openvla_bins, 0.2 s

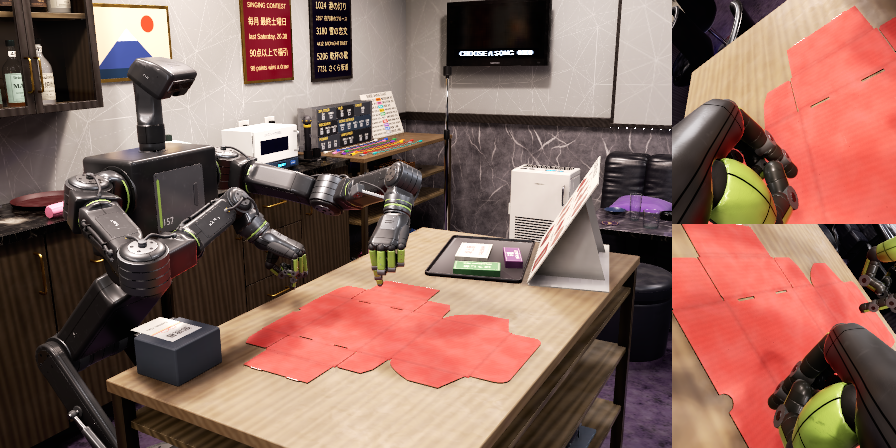R -99 137 1570, 10 97 24, 99 -9 -6, 0, tips 21 44 81, 18 47 124, 6 43 74, -10 40 66, -23 39 60. L 98 115 1485, 3 97 25, 39 -24 89, 0, tips 21 -44 90, 17 -55 126, 6 -43 80, -10 -39 69, -22 -38 60. Base. Camera 592, -3 -97 -25

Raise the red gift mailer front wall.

128 128 128 128 128 128 0 128 128 128 128 128 128 128 128 128 128 128 128 128 128 128 128 128 128 128 128 128 188 125 158 141 130 104 125 127 95 151 126 96 160 125 106 158 128 128 128
